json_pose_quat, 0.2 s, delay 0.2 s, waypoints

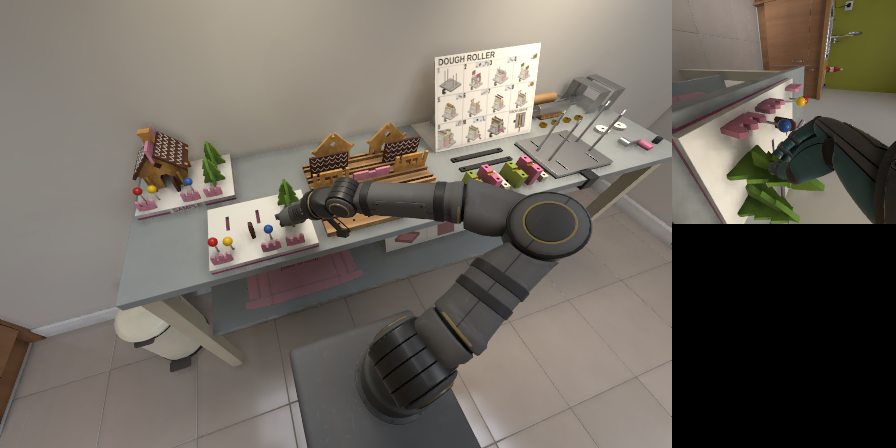R 466 109 941, 68 -2 -73, -3 100 -5, 3, tips 13 31 104, 18 47 106, 4 47 106. Base. Head -18 52. Camera 11 135 1472, 59 -19 -79, -31 -95 0
{"arm": {"position": [0.466, 0.109, 0.941], "rotation": [0.367, -0.021, 0.930, -0.018], "gripper": 0.003, "thumb": [0.013, 0.031, 0.104], "index": [0.018, 0.047, 0.106], "middle": [0.004, 0.047, 0.106]}, "base": [0.000, 0.000, 0.000], "head": [-0.314, 0.907]}

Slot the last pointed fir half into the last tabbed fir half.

{"arm": {"position": [0.466, 0.109, 0.929], "rotation": [0.367, -0.020, 0.930, -0.018], "gripper": 0.000, "thumb": [0.013, 0.045, 0.099], "index": [0.017, 0.039, 0.103], "middle": [0.004, 0.040, 0.103]}, "base": [0.001, 0.001, -0.001], "head": [-0.311, 0.902]}
